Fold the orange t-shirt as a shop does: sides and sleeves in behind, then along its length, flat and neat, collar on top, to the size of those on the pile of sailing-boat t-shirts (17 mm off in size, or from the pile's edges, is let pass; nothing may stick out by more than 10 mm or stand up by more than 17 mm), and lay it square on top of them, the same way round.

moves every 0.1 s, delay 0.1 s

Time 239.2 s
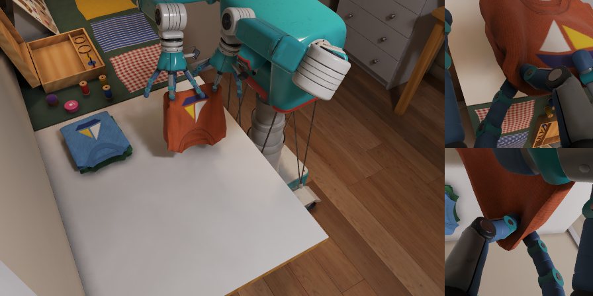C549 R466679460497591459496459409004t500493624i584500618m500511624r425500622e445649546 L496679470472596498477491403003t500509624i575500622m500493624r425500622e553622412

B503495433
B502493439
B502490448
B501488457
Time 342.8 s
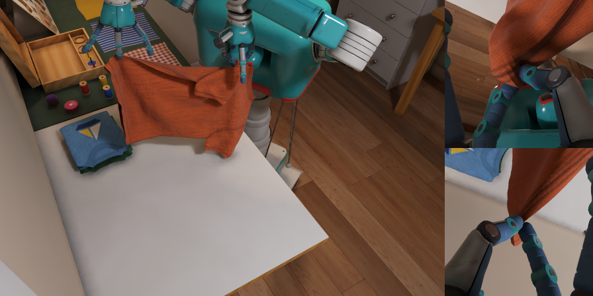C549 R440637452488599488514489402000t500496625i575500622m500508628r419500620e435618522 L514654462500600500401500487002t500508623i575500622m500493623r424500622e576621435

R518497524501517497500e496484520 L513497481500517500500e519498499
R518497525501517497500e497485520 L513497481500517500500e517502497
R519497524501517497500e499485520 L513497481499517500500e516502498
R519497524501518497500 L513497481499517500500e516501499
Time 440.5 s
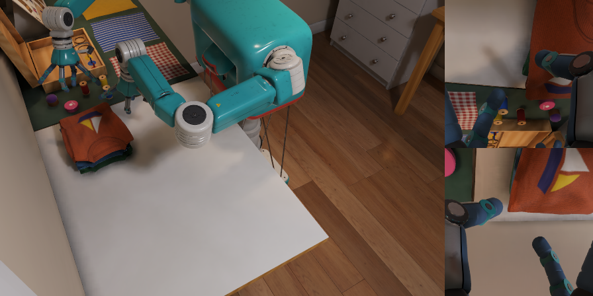C549 R379702495499593462496462407044t500471623i596500608m500529623r404500609e405653584 L430705474481598508495507400044t500529623i596500609m500471623r407500612e486667416

L501498493499500500500r497500497
Lr498500498
L501498501
L503500502
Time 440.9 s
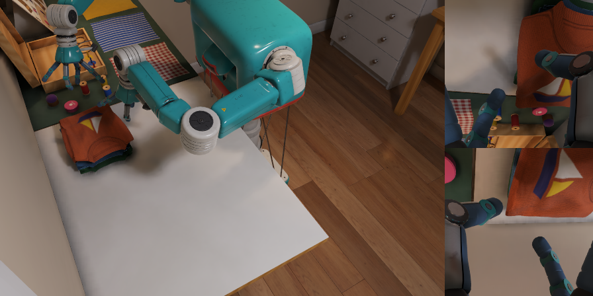C549 R381701496499593462496462407044t500471623i596500608m500529623r404500609e405652586 L430705467481598507494506400044t500529623i596500609m500471623r407500612e488667412

R501498501 L510507515497499503500r498500498
L517515528495498505500r498500498
L522518535494498506500r498500498
L521519534494498506500
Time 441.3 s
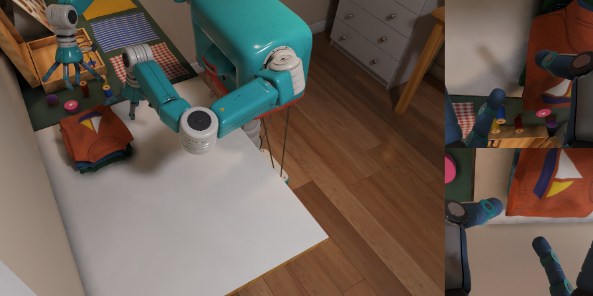C549 R381701496499593463496463407044t500471623i596500608m500529623r404500609e405652586 L434708473478597503496502400044t500529623i596500609m500471623r409500613e487668414

L516521528495499506500
L509522521495499505500r496500497
L506523517496498504500
L505522515496498504500
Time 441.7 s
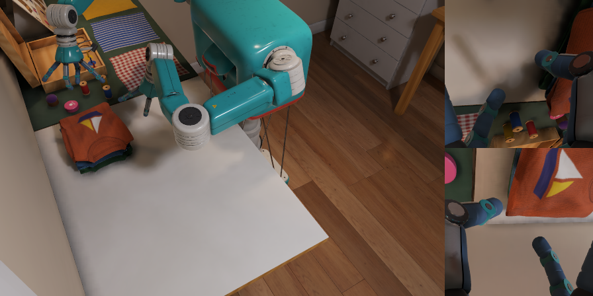C549 R381701496499593463496463407044t500471623i596500608m500529623r404500609e405652586 L440718485470595494498493400044t500529623i596500609m500471623r410500614e482672421

L504513509r497500497
L502503503r497500497
Lr497500497
Lr498500498
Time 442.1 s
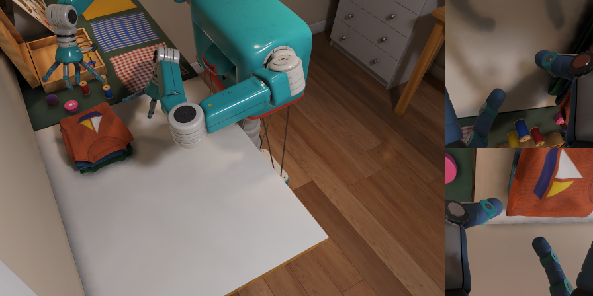C549 R381701496499593462496463407044t500471623i596500608m500529623r404500609e405652586 L442724489466594490500490401044t500529623i596500609m500471623r407500611e480676425

R501499499500501500500 L501498500500501500500
R505502495502506498500 L504496494498506500500
R510505490504513496500 L508493488496512500500r498500498
R512507488505516495500 L510492486496515500500r498500498
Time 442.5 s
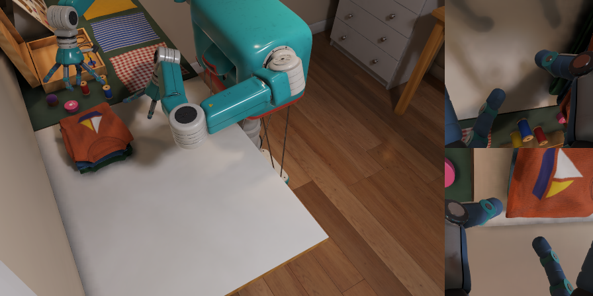C549 R382702495499593464489464407044t500471623i596500608m500529623r404500609e405652584 L443724487466594491494488401044t500529623i596500609m500471623r408500613e481675424

R512507488505516494500 L511492486496515500500r498500498
R512506488505516494500 L510492486496515499500
R512507488505516494500 L510492485496515499500
R512507488506516494500 L510492485496515500500r496500497
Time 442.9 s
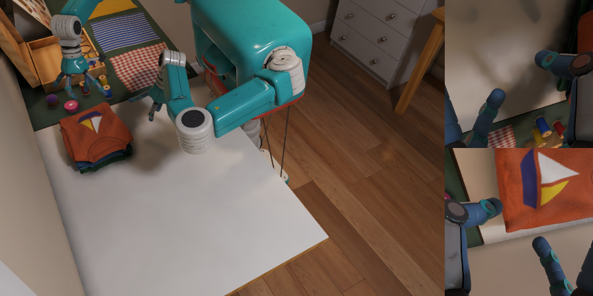C549 R387706490500596472464474411044t500471623i596500608m500529623r404500609e406652576 L447721481465593493472482406044t500529623i596500609m500471623r410500614e485671417

R512507489505516495500 L509493486496515500500
R512507490505516496500 L504494488495516500500
R513509492505516497500 L498495490494517500500r497500497
R513509493505516497500e505497486 L495496491494516500500r497500497
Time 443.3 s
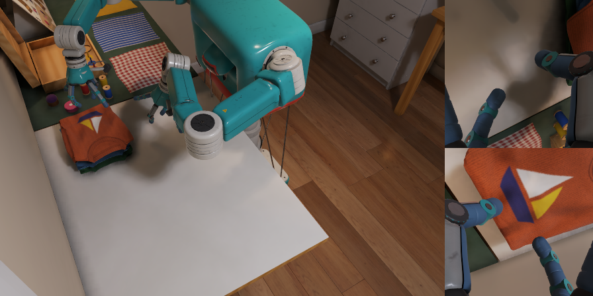C549 R392710485502598480441485421044t500471623i596500608m500529623r404500609e407652568 L449718475463593495450476417044t500529623i596500609m500471623r407500611e491668410

R513509493505516497500 L494496491495516501500r497500497e508490492
R513509492505516497500 L494495490495517501500r498500498
R514509493505516497500 L495495490494517501500
R513510493505516497500 L495496491494516501500
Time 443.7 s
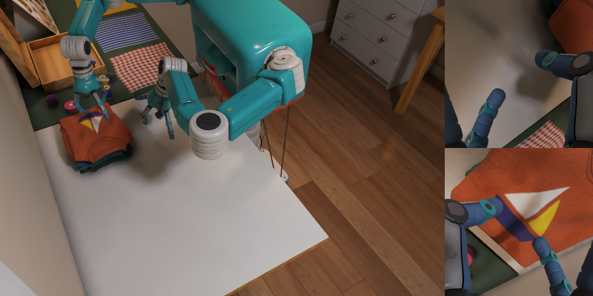C549 R398715482503599487423494436044t500471623i596500608m500529623r404500609e409652561 L446717471462592497431470434044t500529623i596500609m500471623r408500612e494664406

R512509494505515498500 L495496491495515501500r496500496
R507510501503509499500 L497497494497510500500
R500511508
R496508513
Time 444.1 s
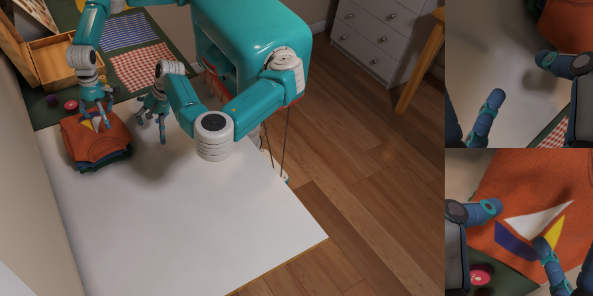C549 R402720481504600493413500450044t500471623i596500608m500529623r404500609e411654556 L444716467461592499421466449044t500529623i596500609m500471623r408500612e497662404

R495502513
R495499512500500500500
R494500513
R495501512
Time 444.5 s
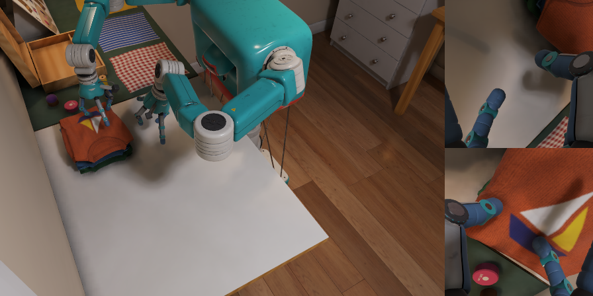C549 R399721486504600493413499450044t500471623i596500608m500529623r404500609e409655561 L444716467461592499421466449044t500529623i596500609m500471623r408500612e497662404

R495502510 L501499501
R496502509
R496503509
R497503507
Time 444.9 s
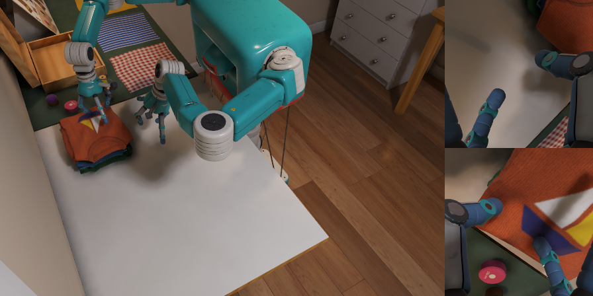C549 R397723490504600492413500450044t500471623i596500608m500529623r404500609e407655565 L444716468461592499421466449044t500529623i596500609m500471623r408500612e497662404

R499503504
R500503502
R500503502
hold
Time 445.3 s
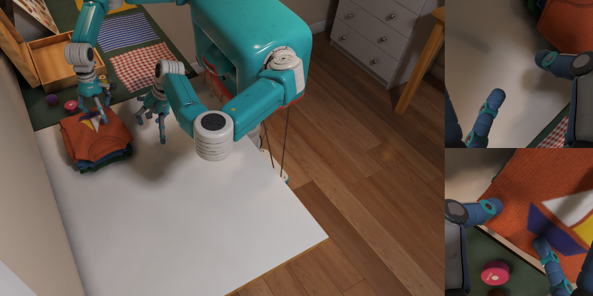C549 R396725492504600493413499450044t500471623i596500608m500529623r404500609e407656566 L444716468461592499421466449044t500529623i596500609m500471623r408500612e497662404

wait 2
R500497501
R500488502
R499477503e501486503
R498471502
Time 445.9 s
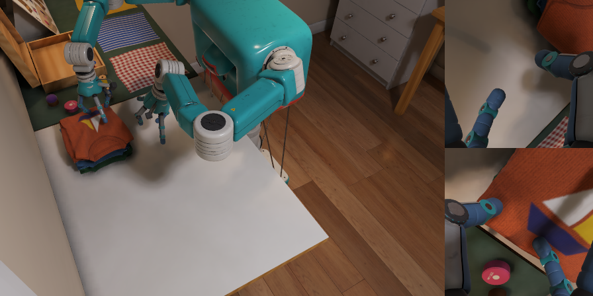C549 R396725492504600493413500450044t500471623i596500608m500529623r404500609e407656567 L444716468461592499421466449044t500529623i596500609m500471623r408500612e497662404

R496468501
R495468500
R496469500
R498480500
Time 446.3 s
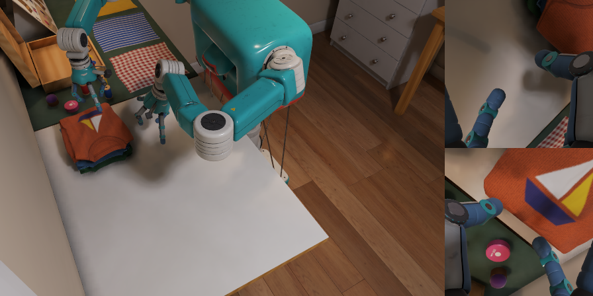C549 R394711493504600492413499450044t500471623i596500608m500529623r404500609e408649568 L444716468461592499421466449044t500529623i596500609m500471623r408500612e497662404

R500492500
hold
hold
R499496502498494500500 L492501501499500500500
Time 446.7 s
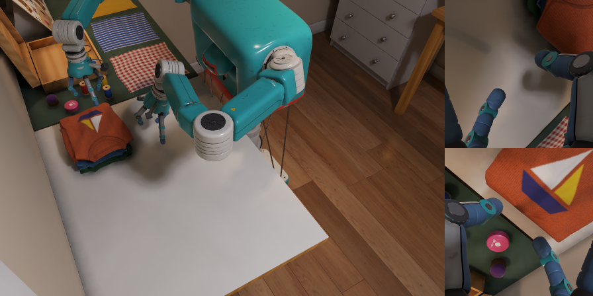C549 R393706493504600493413500450044t500471623i596500608m500529623r404500609e408647568 L444716468461592499421466449044t500529623i596500609m500471623r408500612e497662404

R496494504496487500500 L482504501498501499500
R494494505495484500500 L477506502
R495494505495484500500 L478505502499501499500
R496492504496484500500e499499509 L479505502498501499500
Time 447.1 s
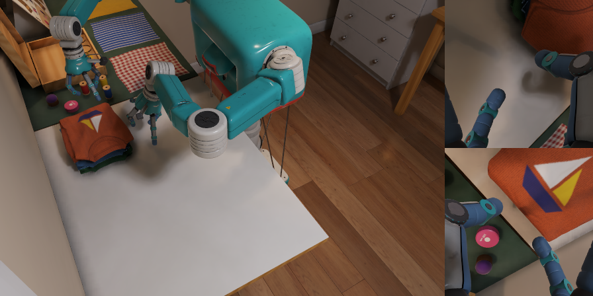C549 R391704494505599488424496435044t500471623i596500608m500529623r404500609e407648571 L436719468462592497420466450044t500529623i596500609m500471623r408500612e494663407

R496492505496483500500 L479505502498501499500
R496493505496484500500 L479506502498501499500
R496494504496485500500 L480506501498501499500
R498495502497491500500 L486506501
